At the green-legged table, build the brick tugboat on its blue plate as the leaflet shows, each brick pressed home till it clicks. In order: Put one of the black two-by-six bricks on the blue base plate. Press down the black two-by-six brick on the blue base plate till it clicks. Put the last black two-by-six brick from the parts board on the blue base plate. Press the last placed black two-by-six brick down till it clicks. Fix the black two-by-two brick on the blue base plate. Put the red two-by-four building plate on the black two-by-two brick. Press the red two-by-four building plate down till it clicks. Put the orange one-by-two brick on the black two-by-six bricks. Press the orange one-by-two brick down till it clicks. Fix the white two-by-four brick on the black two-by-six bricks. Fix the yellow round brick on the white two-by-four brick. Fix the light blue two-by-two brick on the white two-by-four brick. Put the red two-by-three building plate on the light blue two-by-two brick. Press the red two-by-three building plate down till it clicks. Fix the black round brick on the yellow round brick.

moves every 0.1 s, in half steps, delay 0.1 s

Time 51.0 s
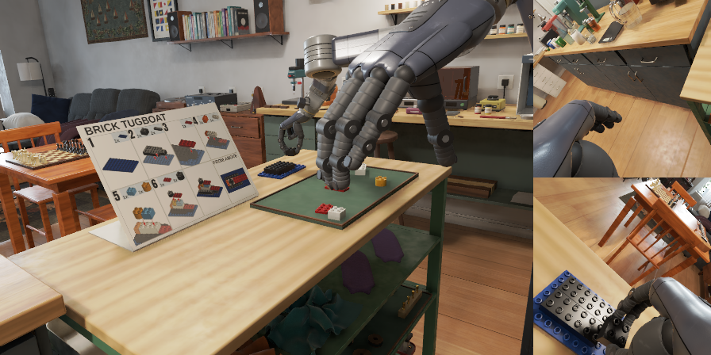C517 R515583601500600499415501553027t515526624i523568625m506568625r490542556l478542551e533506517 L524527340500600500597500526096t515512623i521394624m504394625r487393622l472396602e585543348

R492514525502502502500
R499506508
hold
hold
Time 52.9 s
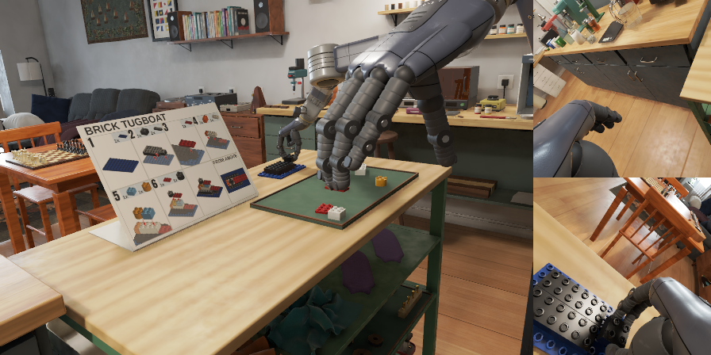C517 R514590605500600500418500558027t515526624i523568625m506568625r490542556l478542551e536512521 L524527340500600500597500526096t515512623i521394624m504394625r487393622l472396602e584543348

R497506492
R499506492
R501508496
R502508498
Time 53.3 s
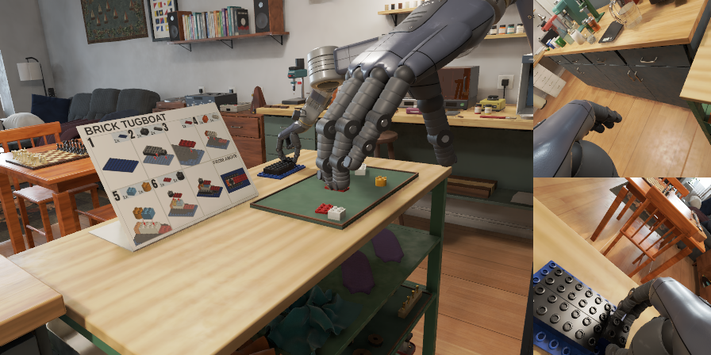C517 R513592604500600500418500558027t515526624i523568625m506568625r490542556l478542551e536513521 L524527340500600500597500526096t515512623i521394624m504394625r487393622l472396602e584543348

R502508500
hold
hold
hold
R502506500t500516496i500492498m500492498r500501500
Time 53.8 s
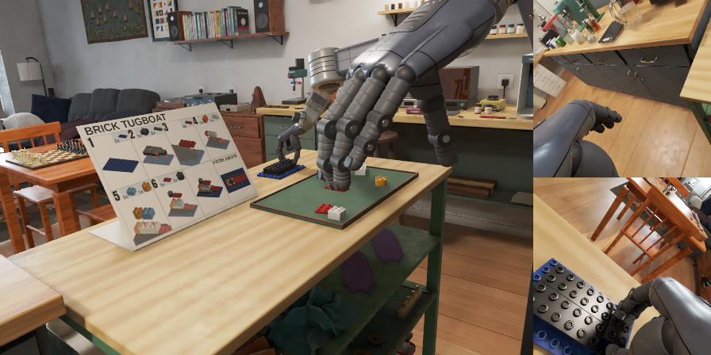C517 R513594604500600500418500557027t514526624i523568625m506568625r490542556l478542551e536514521 L524527340500600500597500526096t515512623i521394624m504394625r487393622l472396602e584543348

R502510500t502526491i499487496m500487495l500499501e502500502
R502514500t503530489i499485495m500486494
R502518498t503531488i498484495m500485494
R502522498l501500500
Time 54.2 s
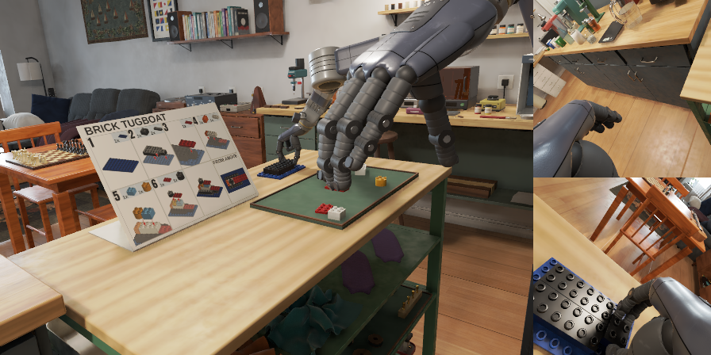C517 R513594604500600500418499558026t514526624i523567625m506567625r490543556l478541551e537514522 L524527339500600500597500526096t515512623i521394624m504394625r487393622l472396602e584543348

R502526498t503531489
Rt504531489i498485496m499484494
hold
R502518500
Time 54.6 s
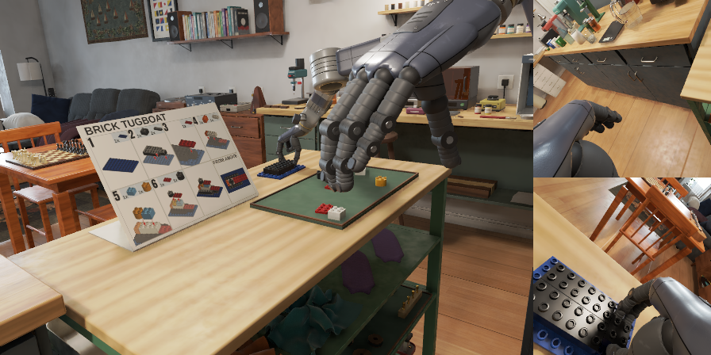C517 R513595604499600501418499558025t514527624i523567625m507567625r490543556l478541551e537515522 L525527339500600500597500526096t515512623i521394624m504394625r487393622l472396602e584543348

R504510499
R504506499
R502502500
hold
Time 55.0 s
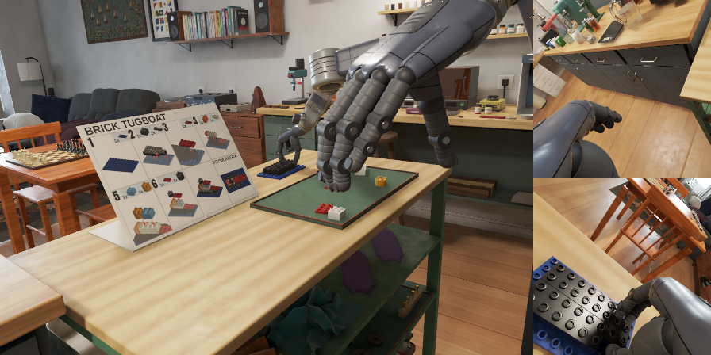C517 R513595604500600500418500558025t514526624i523567625m506567625r490543556l478541551e537514521 L524527340500600500597500526096t515512623i521394624m504394625r487393622l472396602e584543348

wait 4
R502500498t502517495i499493498m500492497
Rt500501500i500499500m500499500
R502498500t500498500i500501500m500501500
R504494499t500498500i500503500m500503500
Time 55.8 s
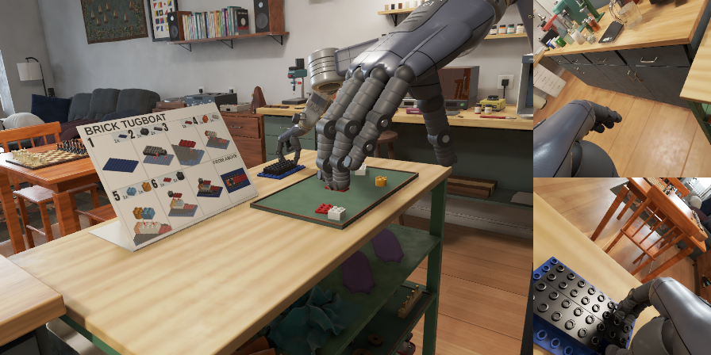C517 R513594604500600500418500558028t514525624i523568625m507567625r490543556l478541551e537514521 L524527340500600500597500526096t515512623i521394624m504394625r487393622l472396602e584543348

R504480499t500497500i500504500m500504500
R503462495500498500500t500493500i500508500m500508500r500499502l500499501e491472495
R509444480500490500500t500490500i500510500m500510500r500500504l500499504
R517436465500482500500r500499504l500499503
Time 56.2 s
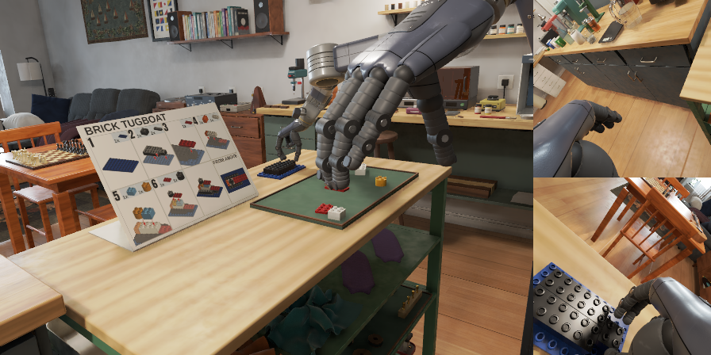C517 R513589603500600500417500556040t514519624i523574625m507574625r490542557l478541552e536511521 L524527340500600500597500526096t515512623i521394624m504394625r487393622l472396602e584543348

R523448450500474500500l501499505
R528464439500466500500t501499500i501501500r500497504l501499504
R528478439500464500500r500498504l501499504e491484483
R526486442498464500500r500499505l500500502e494488489
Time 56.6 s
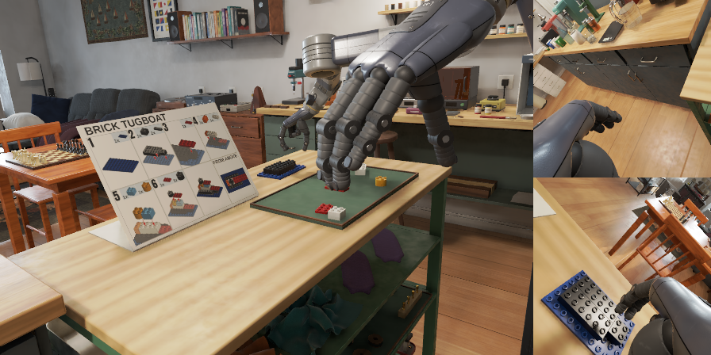C517 R518579592500600501407500537052t515513624i524580625m507580625r490540562l479539558e532506515 L524527340500600500597500526096t515512623i521394624m504394625r487393622l472396602e584543348

R528492443498462498500r500500502l500500501e497498492
R527496446498462500500r500500502e496500488
R525498448500464500500e496502488
R525498448500464500500
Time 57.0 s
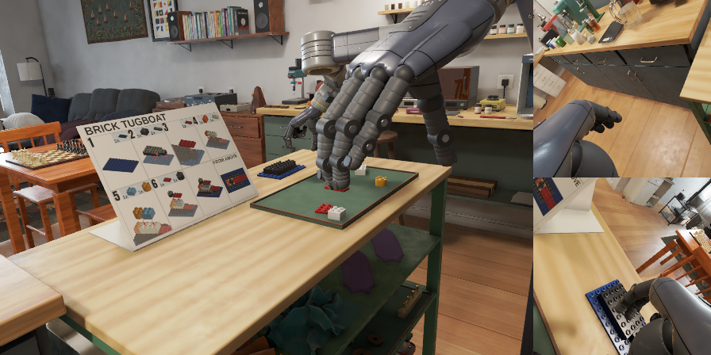C517 R524577580500600501400500510051t515513624i524580625m507580625r490540566l478539559e531504512 L524527340500600500597500526096t515512623i521394624m504394625r487393622l472396602e584543348

R525498448498464500500
R525500450498464498500
R525502450498464498500
R525500450498464500500e499508490
